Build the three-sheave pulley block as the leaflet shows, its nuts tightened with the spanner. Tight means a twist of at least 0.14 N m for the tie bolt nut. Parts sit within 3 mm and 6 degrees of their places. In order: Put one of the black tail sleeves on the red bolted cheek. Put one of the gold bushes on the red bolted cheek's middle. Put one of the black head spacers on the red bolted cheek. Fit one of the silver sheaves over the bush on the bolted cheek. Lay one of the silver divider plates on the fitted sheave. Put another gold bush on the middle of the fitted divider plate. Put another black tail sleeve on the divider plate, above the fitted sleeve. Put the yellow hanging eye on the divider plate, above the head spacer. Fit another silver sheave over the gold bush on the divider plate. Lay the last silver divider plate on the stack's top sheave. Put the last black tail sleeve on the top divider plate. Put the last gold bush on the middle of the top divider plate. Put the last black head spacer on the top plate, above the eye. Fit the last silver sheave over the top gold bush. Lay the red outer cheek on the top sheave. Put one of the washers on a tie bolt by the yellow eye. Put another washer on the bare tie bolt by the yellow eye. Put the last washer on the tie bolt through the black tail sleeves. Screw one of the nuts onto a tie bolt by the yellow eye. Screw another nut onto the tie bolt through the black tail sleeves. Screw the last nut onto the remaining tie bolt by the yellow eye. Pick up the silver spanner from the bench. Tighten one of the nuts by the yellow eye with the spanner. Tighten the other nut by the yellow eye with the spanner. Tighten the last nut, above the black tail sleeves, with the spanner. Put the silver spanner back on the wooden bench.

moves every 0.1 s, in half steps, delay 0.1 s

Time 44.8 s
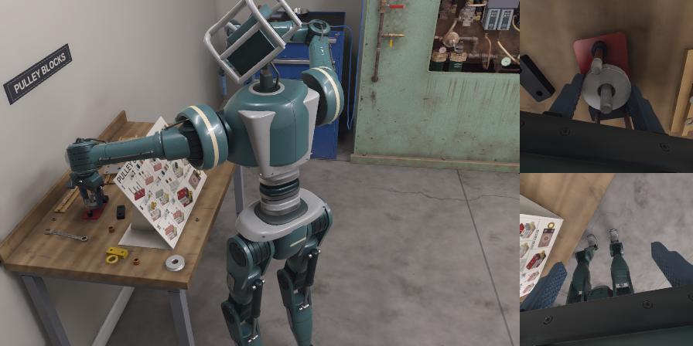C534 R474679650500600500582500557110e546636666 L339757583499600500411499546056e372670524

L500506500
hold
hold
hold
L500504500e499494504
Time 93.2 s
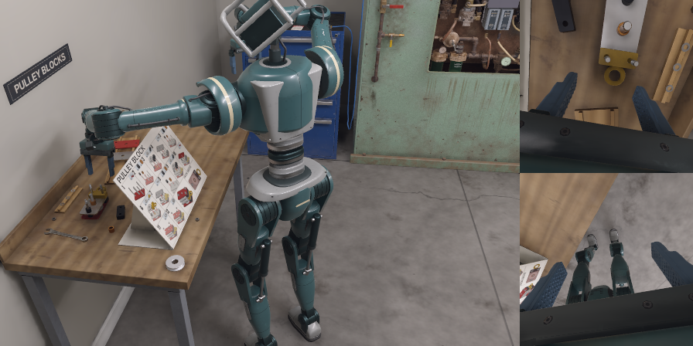C534 R481679700500600500582500557110e553635716 L348737604496598483402500518073e384659551

L564526585508528498500
L564528585510526497500
L564528585507526496500
L564526585507526496500e489496568
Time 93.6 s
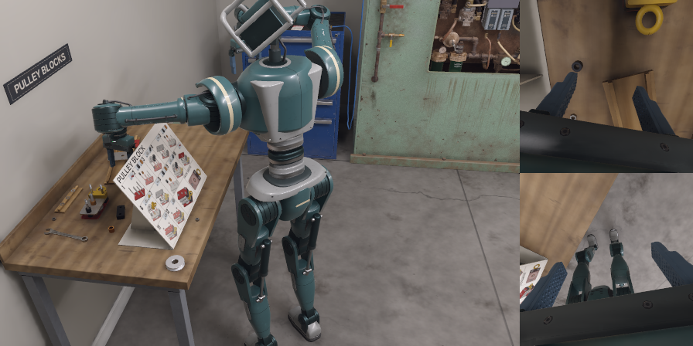C534 R481679700500600500582500557110e553635716 L361743622495599489407499538073e381659560

L564524585507528496500
L564524585507528496500
L566526585507526496500
L564526585509526495500
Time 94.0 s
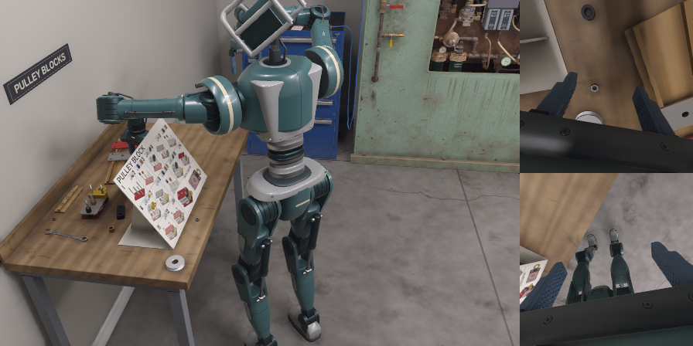C534 R481679700500600500582500557110e553635716 L375748641496600494417500556073e380659576

L563526583507526496500
L561524578505526494500
L548518563505520496500
L534512544505514496500e509506543
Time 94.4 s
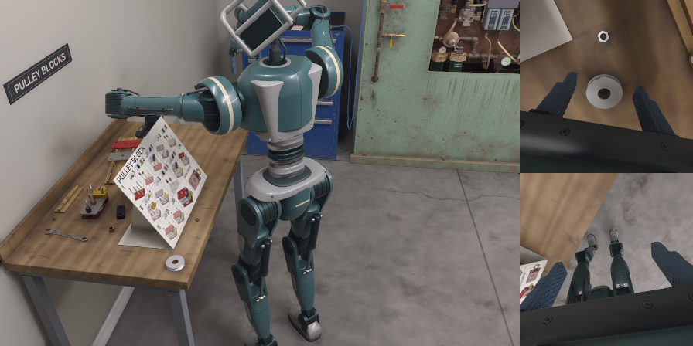C534 R481679700500600500582500557110e553635716 L386753656498600498428500569073e381663592

L517506522
hold
L500498500500500500500
hold
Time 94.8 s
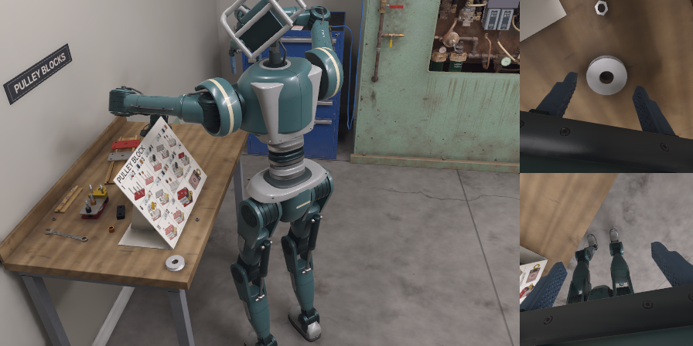C534 R481679700500600500582500557110e553636716 L391754662499600500432499574073e382664597

L500504500
L498514501
L498526501
L499532498
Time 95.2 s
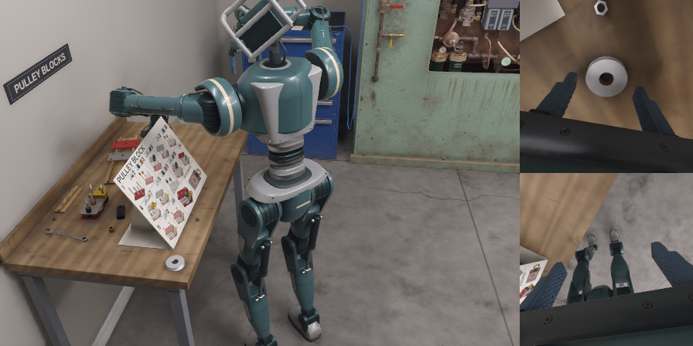C534 R481679700500600500582500557110e553636716 L391756662499600500432499574073e382664598

L501530498
L500524500
L500516500
L500508500
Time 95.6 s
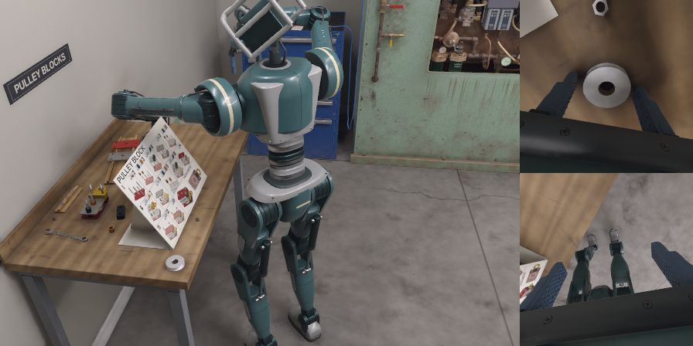C534 R481679700500600500582500557110e553636716 L391762662499600500432500574073e383668599

hold
hold
L500500500500500500476
hold
hold
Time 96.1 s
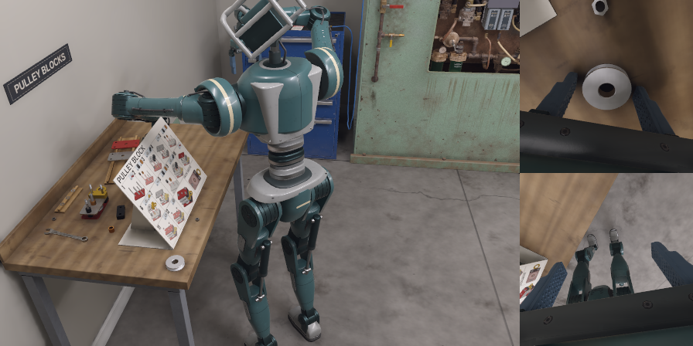C534 R481679700500600500582500557110e553636716 L391763662499600500432499574073e383668599

hold
hold
hold
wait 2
L500476500
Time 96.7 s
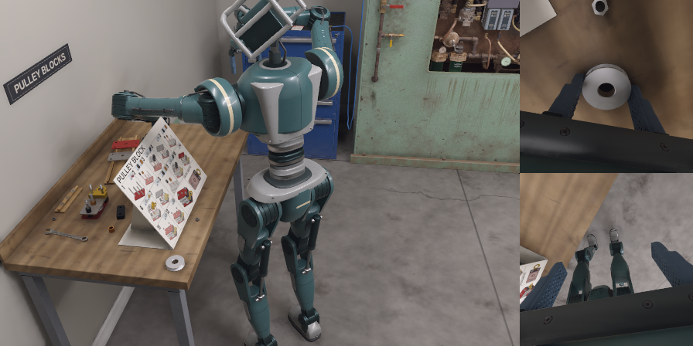C534 R481679700500600500582500557110e553636716 L391763662499600500432499574057e383668599

L498450499
L493422492500496500500
L487408477500492500500
L475408460500484500500
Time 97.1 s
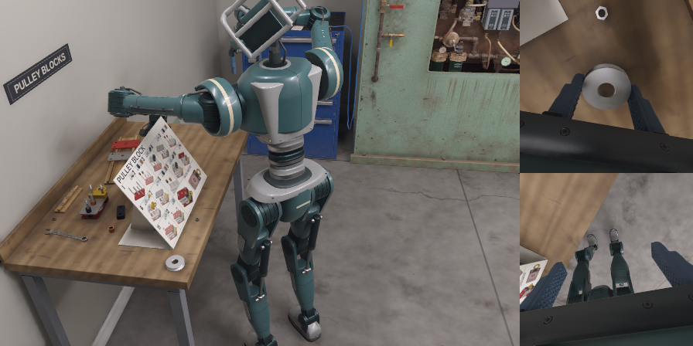C534 R481679700500600500582500557110e553636716 L390754661499600500432499573057e382664596

L464420444500478500500e491460423
L453440429500472500500e495470416
L446462418498468499500
L442482411498466499500
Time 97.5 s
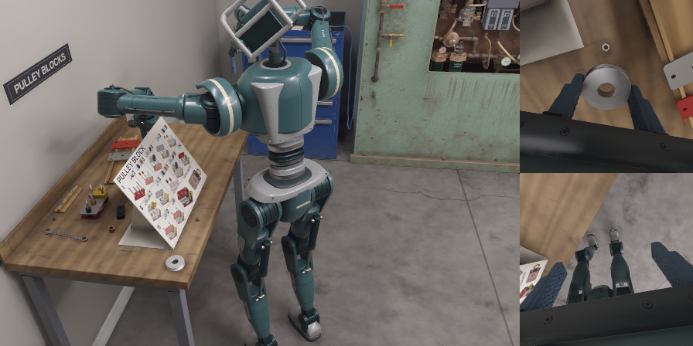C534 R481679700500600500582500557110e553636716 L382735648499600501419499559057e380655580

L438494408500466500500
L438498408500466500500
L441500409498466501500
L441500409498466501500
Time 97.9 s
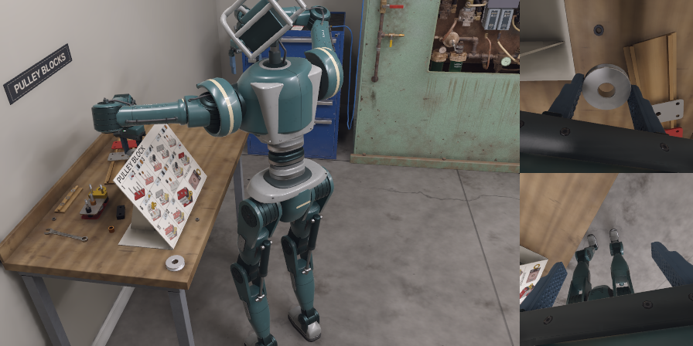C534 R481679699500600500582500557110e553636716 L369734628500600501407500537057e382658559

L441500409500464500500
L439500410500464500500
L439500410498466501500
L438500408498466501500
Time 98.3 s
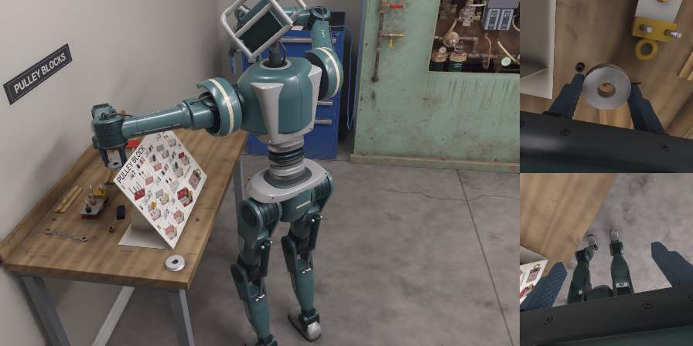C534 R481679699500600500582500557110e553636716 L356734608500600500401500511057e387662544

L440500407500466500500
L442502411501466502500
L446508418499468502500
L462522443498478501500
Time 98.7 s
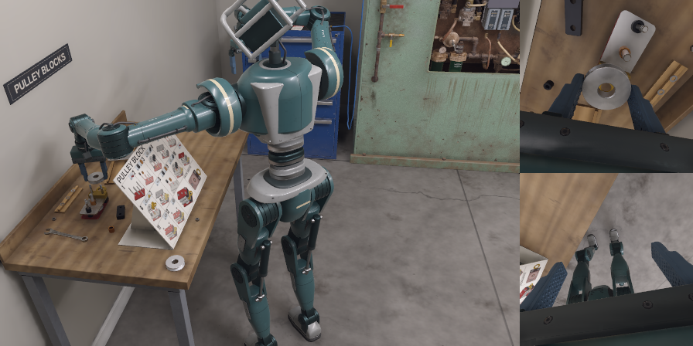C534 R481679700500600500582500557110e553636716 L346734591500600501401500489057e392664534

L481532470500488500500
L493524492
L499510498
hold
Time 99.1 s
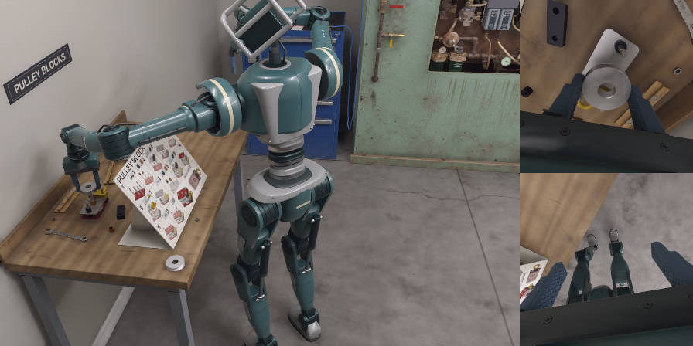C534 R480679700500600500582500557110e553636716 L340740583500600500402500478057e393665533

hold
L501520502
L501540502
L500548500
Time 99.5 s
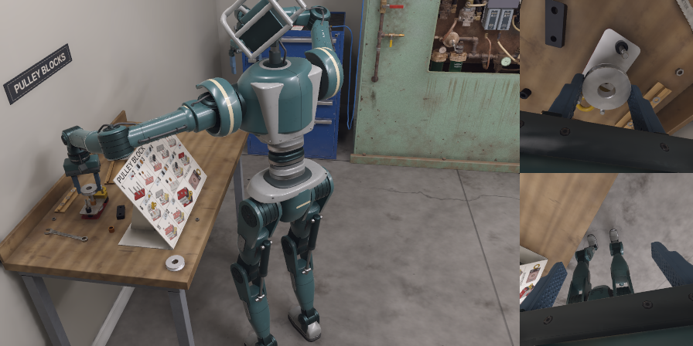C534 R481679700500600500582500557110e553636716 L340743583500600500402500478057e393665534

L500544500
L500534500
L501520502
L501512502
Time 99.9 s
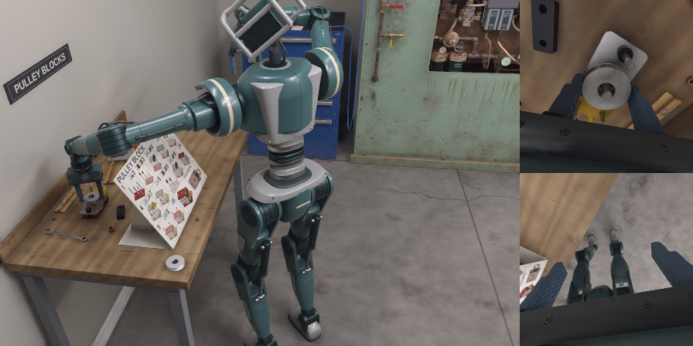C534 R481679700500600500582500557110e553636716 L340751583500600500402500478057e391665537

L500510500
L500506500
hold
hold
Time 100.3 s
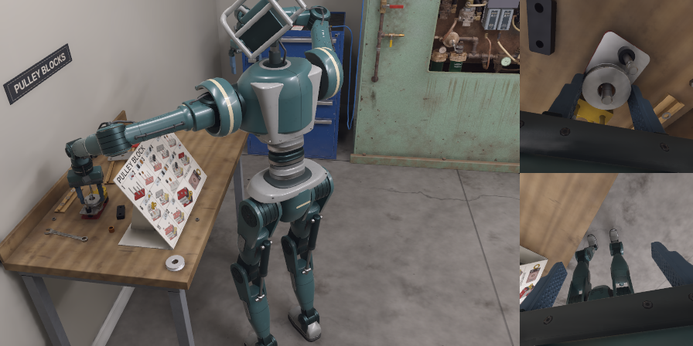C534 R481679700500600500582500557110e553636716 L340753583500600500402500478057e390665538

hold
L500504500
L500510500
L500512500
L500512500
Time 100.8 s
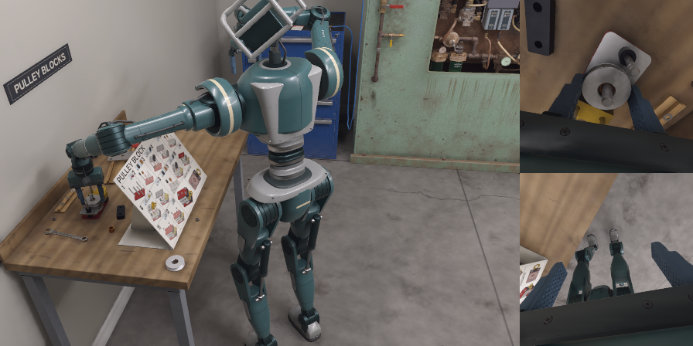C534 R481679700500600500582500557110e553636716 L340754583500600500402500478057e390665538

hold
hold
hold
L500500500500500500510
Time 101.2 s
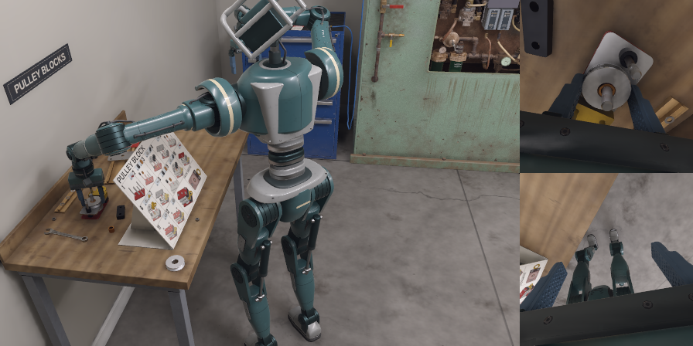C534 R481679700500600500582500557110e553636716 L340755583500600500402500478057e389665539

hold
hold
hold
L500486500
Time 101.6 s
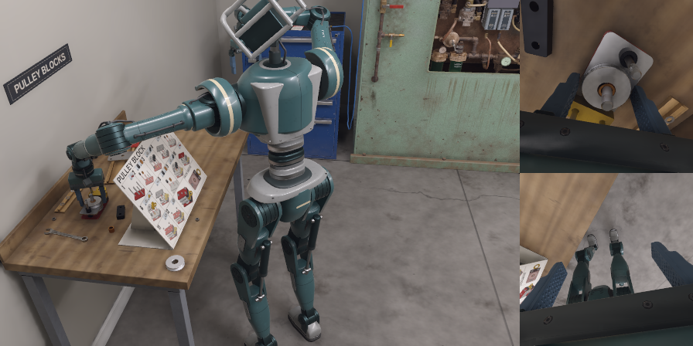C534 R481679700500600500582500557110e553636716 L340755583499600500402500478067e389665539

L500464500
L501436502
L502412506500498500500
L502422529502486499513
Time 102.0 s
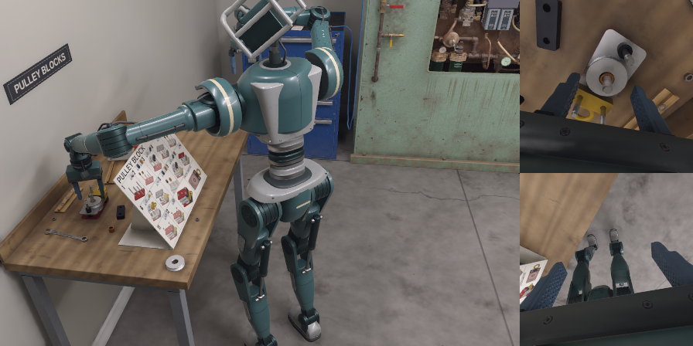C534 R481679700500600500582500557110e553636716 L340746583499600500402500478067e391665536

L504460568504466501500
L505496599505454503500
L506514609505448503500
L507520611507448504500
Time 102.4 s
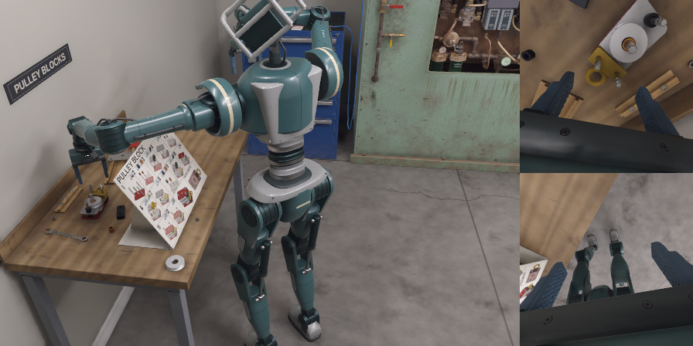C534 R481679700500600500582500557110e553636716 L341738596498600503409499458080e389664540

L506522609507448504500e469494576
L504522610506446505500e471494584
L504522610506446506500e475498589
L506522609506448506500e482502591
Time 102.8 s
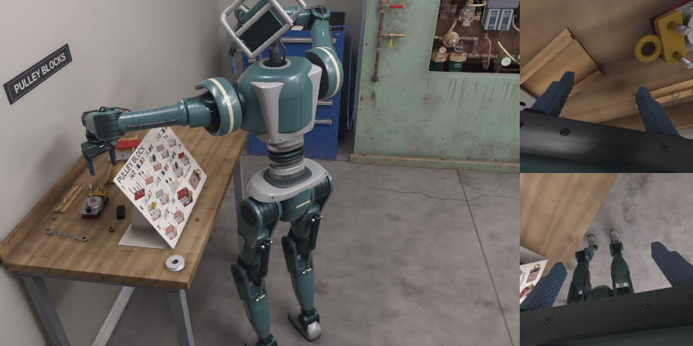C534 R481679699500600500582500557110e553636716 L342743622492600505435499424080e382662556

L505522607504448507500e487504600
L505522607504446507500e495506606
L506522609504446507500
L504522603502448508500
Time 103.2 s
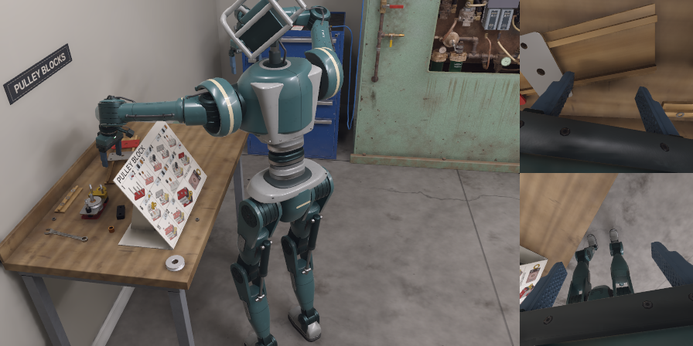C534 R481679700500600500582500557110e553636716 L343747643486599505465500406080e379663578

L504520601500450508500
L506518588500456508500
L506512569502466506500
L502506541501478504500
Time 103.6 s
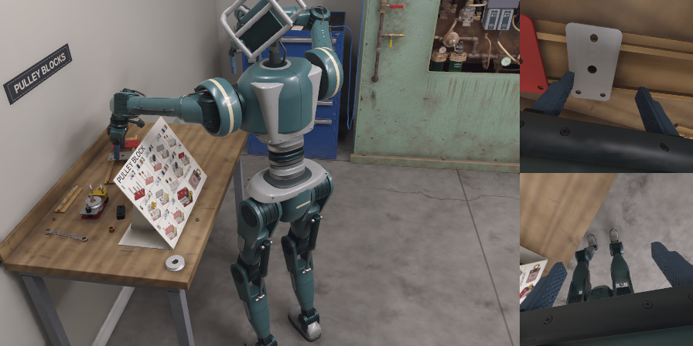C534 R481679700500600500582500557110e553636716 L344752666479598499503499400080e384668602

L499504517
hold
hold
hold
hold
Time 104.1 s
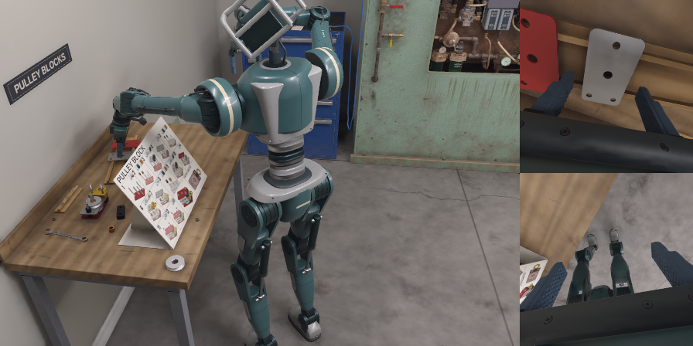C534 R481679700500600500582500557110e553636716 L344752669478598498510500401080e387670609

hold
L499498498
hold
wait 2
L500520500
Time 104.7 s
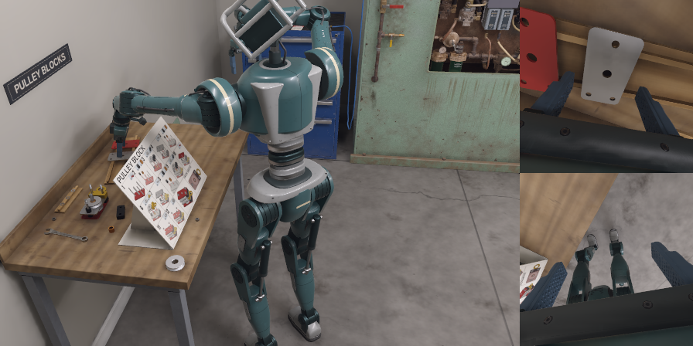C534 R481679700500600500582500557110e553636716 L344752669478598498510500400080e386670608

L500536500
L500538500
L498526501
L500514500
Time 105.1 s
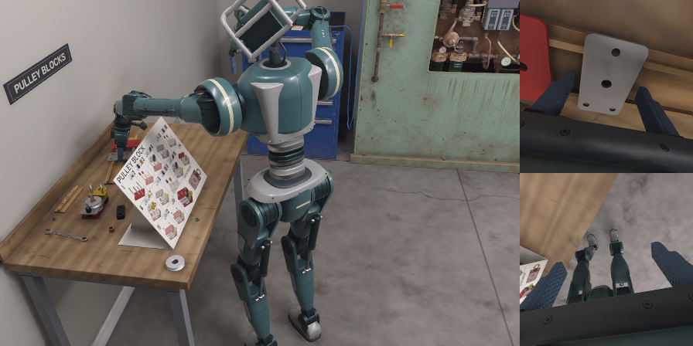C534 R481679700500600500582500557110e553636716 L343758669478598498510500400080e388674610

hold
hold
L502500499500500500475
hold
hold
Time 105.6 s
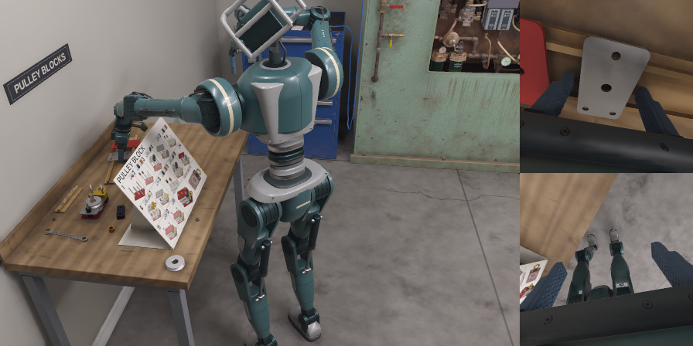C534 R481679700500600500582500557110e553636716 L343759669478598498510500400080e388675611

hold
hold
hold
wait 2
L498476499
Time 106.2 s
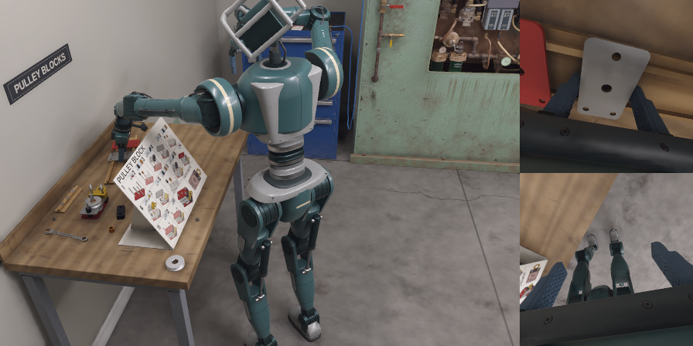C534 R481679700500600500582500557110e553636716 L344759669478598498510500400064e388675610

L499448496500502500500
L495418485500510500500
L494406468500520500500
L489414443500534500500
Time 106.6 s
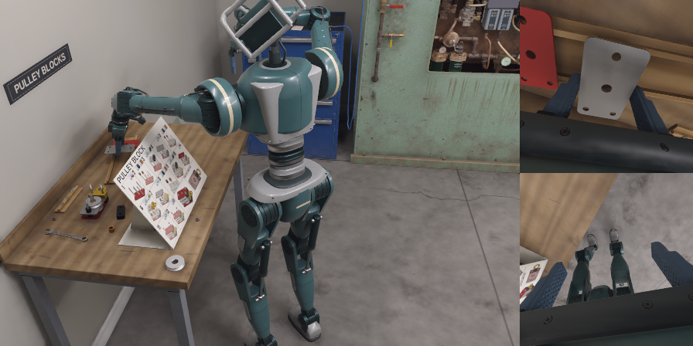C534 R481679700500600500582500557110e553636716 L343747667478598499505500400064e385668606

L484434421500546500500
L480462406499556498500
L479480398499562498500
L480492393500564500500e500494385
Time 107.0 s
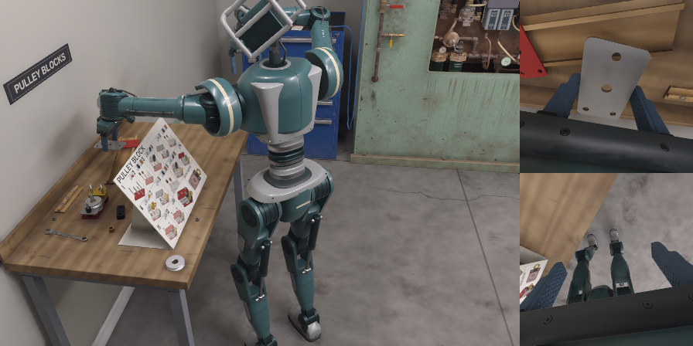C534 R481679700500600500582500557110e553636716 L340736649480598506469500405064e380660584

L480496393500564500500
L481500395500564500500
L480500393500564500500
L482500393498564501500
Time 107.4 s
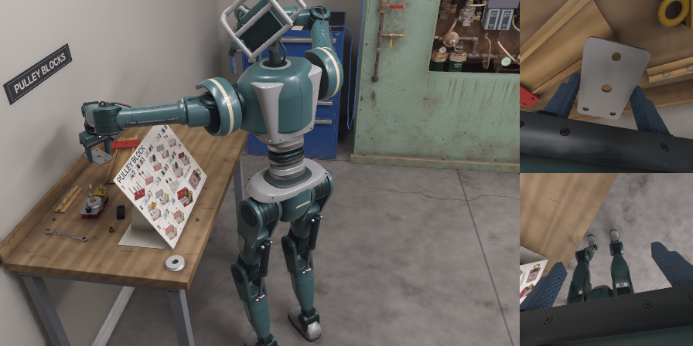C534 R481679700500600500582500557110e553636716 L336735629484598514433500425064e381660560

L482498393498564501500
L479500391500566500500
L479500391500566500500
L482502393498564501500
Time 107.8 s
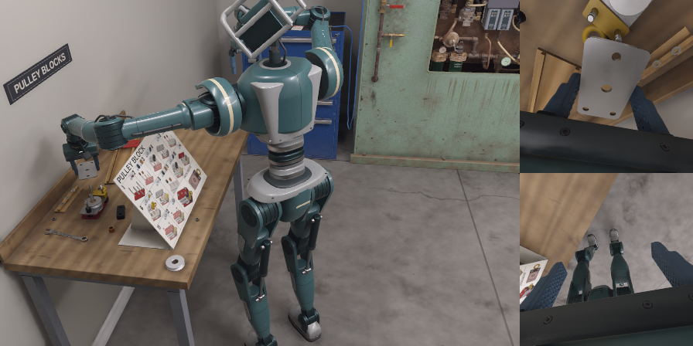C534 R481679700500600500582500557110e553636716 L332736603494598520405500470064e387663544

L484506400498560501500
L488520433500542500500
L493532464500522500500
L498526488499510502500
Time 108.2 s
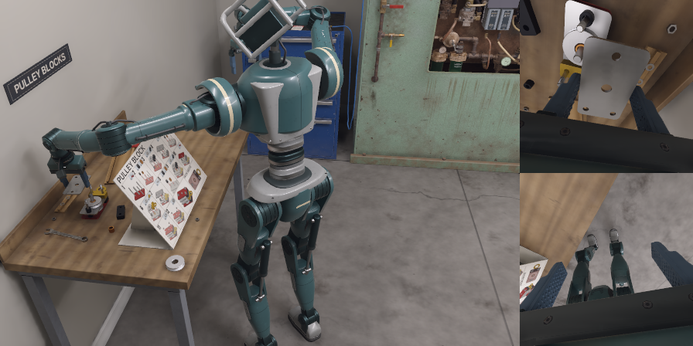C534 R481679699500600500582500557110e553636716 L329738586501598521400500504064e390664537

hold
L500498500500500500500
hold
hold
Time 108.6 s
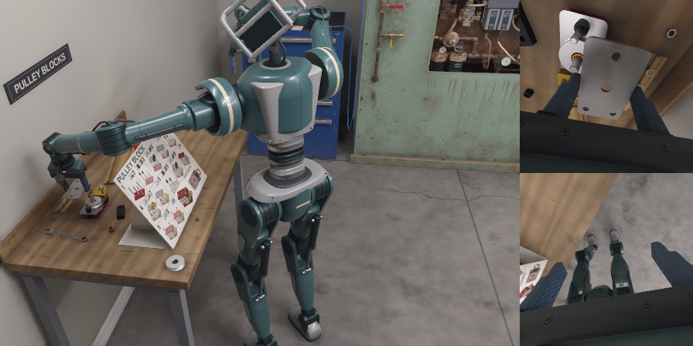C534 R481679700500600500582500557110e553636716 L329741584501598520400499508064e390664538

hold
hold
L502500501
L503500503
hold
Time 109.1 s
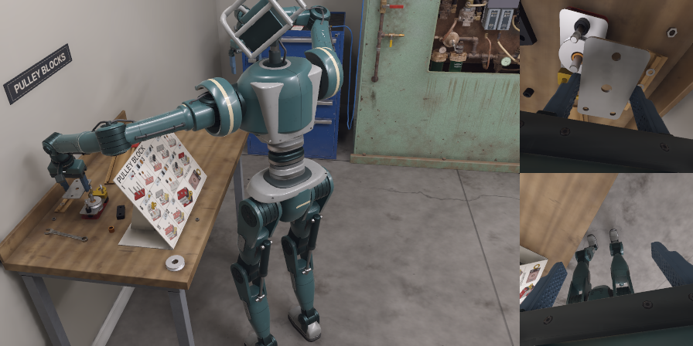C534 R481679700500600500582500557110e553636716 L329741585501598521400500508064e390664538

L500498500
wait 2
L512498498
L527498498
L539498497
